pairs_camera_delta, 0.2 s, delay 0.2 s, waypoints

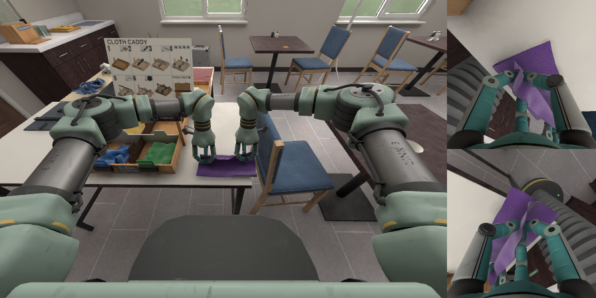R 89 38 636, 0 83 56, 1 56 -83, 0, tips 0 -9 144, 5 4 143, -5 3 142. L -75 48 630, 0 83 56, -1 -56 83, 0, tips 0 9 144, 5 -4 143, -6 -4 143. Base. Head 0 48. Camera 537, 0 -67 -75

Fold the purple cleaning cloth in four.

R: position x=+0 y=+0 z=+8 rotation rx=+0.4 ry=+0.0 rz=+0.0 grip=+7 thumb thumb_x=+0 thumb_y=+15 thumb_z=-9 index index_x=-19 index_y=-11 index_z=-14 middle middle_x=+17 middle_y=-10 middle_z=-13 | L: position x=+0 y=-1 z=+6 rotation rx=+0.4 ry=+0.1 rz=+0.1 grip=+8 thumb thumb_x=+0 thumb_y=-15 thumb_z=-10 index index_x=-18 index_y=+12 index_z=-15 middle middle_x=+19 middle_y=+11 middle_z=-14 | base forward=+0 left=+0 turn_left=+0.0 | head pan=-0.9 tilt=+0.1
